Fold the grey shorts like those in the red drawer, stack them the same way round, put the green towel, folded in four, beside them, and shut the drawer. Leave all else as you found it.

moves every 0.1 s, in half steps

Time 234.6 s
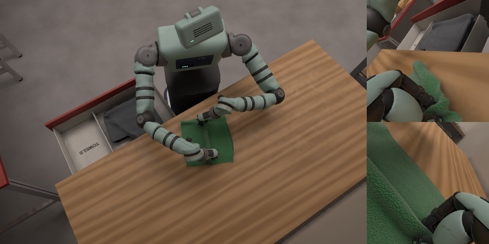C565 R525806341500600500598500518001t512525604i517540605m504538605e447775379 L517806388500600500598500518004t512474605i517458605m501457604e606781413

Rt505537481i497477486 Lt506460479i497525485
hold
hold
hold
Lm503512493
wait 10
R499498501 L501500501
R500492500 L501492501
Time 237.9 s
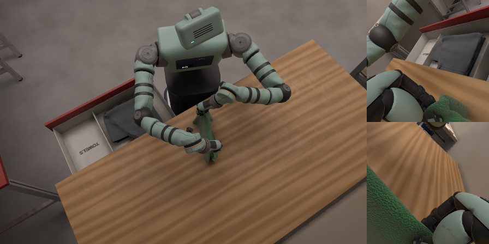C565 R526775342500600500599500516001t512525604i518540605m504538605e448757374 L516775388500600500599500517004t512474605i518458605m502457605e605758405

R500466506500502500500 L497466506
R500470506 L499470504
R499476504 L497476503
R499484504 L497484503500502500500
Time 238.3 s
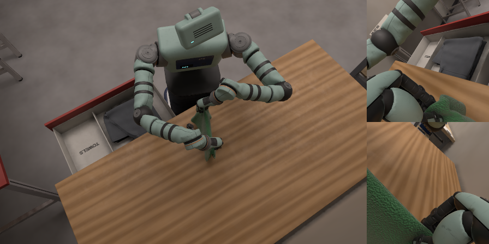C565 R526769342500600500599500516001t512525604i518540605m504538605e448753374 L515769389500600500599500516004t512474605i518458605m502457605e604753404

R500490503 L499490501
hold
hold
hold
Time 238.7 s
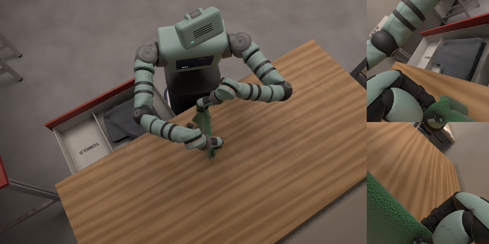C565 R527768342500600500599500516001t512525604i518540605m504538605e449752374 L515768389500600500599500515004t512474605i518458605m502457605e604752404

hold
hold
L497498503
hold
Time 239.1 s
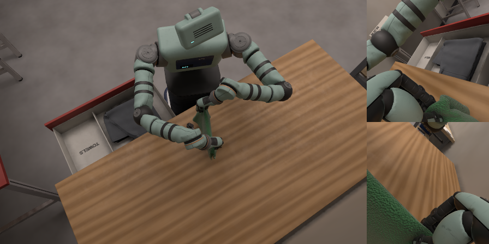C565 R527768342500600500599500516001t512525604i518540605m504538605e449752374 L515768389500600500599500515004t512474605i518458605m502457605e604752404

hold
hold
L500498503
hold
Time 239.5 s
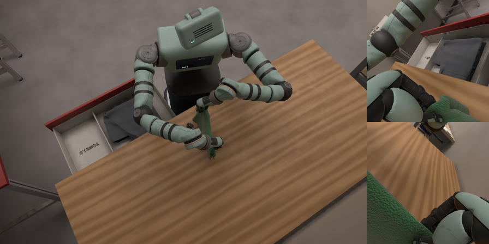C565 R527768342500600500599500516001t512525604i518540605m504538605e449752374 L515768389500600500599500515004t512474605i518458605m502457605e604753404

hold
hold
hold
hold
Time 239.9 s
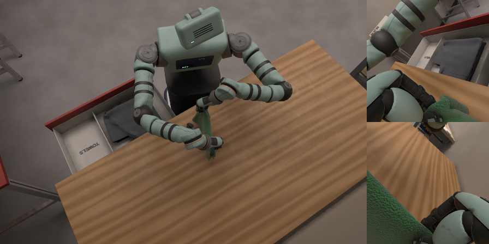C565 R527768342500600500599500516001t512525604i518540605m504538605e449752374 L515768389500600500599500515004t512474605i518458605m502457605e604753404

hold
hold
hold
hold
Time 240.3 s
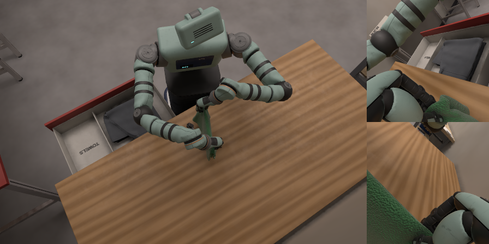C565 R527768342500600500599500516001t512525604i518540605m504538605e449752374 L515768389500600500599500515004t512474605i518458605m502457605e604753404

hold
hold
hold
hold
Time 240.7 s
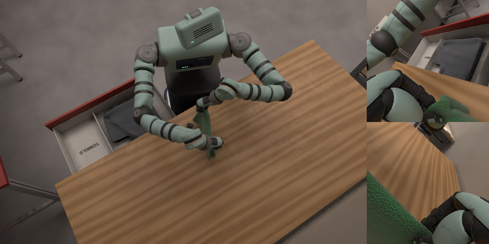C565 R527768342500600500599500516001t512525604i518540605m504538605e449752374 L515768389500600500599500515004t512474605i518458605m502457605e604753404

hold
hold
hold
B497500502
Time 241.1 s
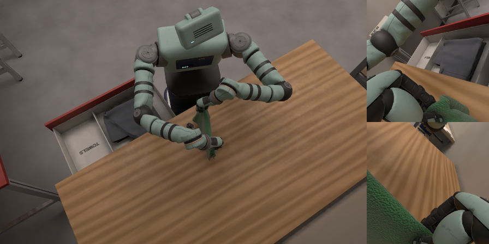C565 R527768342500600500599500516001t512525604i518540605m504538605e449752374 L515768389500600500599500515004t512474605i518458605m502457605e604753404

B488499507
B475498513
B462497519
B452496525
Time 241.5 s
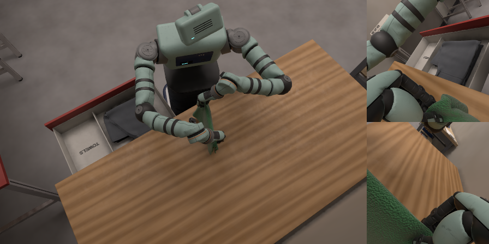C565 R530769353500600500598500519001t512525604i518540605m504538605e450752382 L517769399500600500598500519004t512474605i518458605m502457605e604752418

B445495529
B442494530
B442494530
B446495528
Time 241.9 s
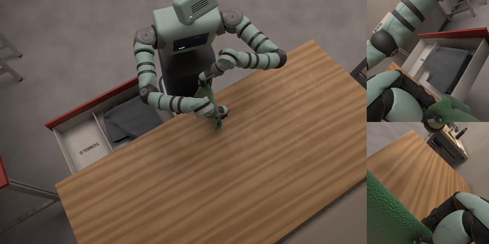C565 R535768382500600500596500528001t513525604i518540605m504538605e454752403 L518768426500600500596500528004t512474605i518458605m502457605e604753452

B453496524
B464497518
B477498512
B490498506
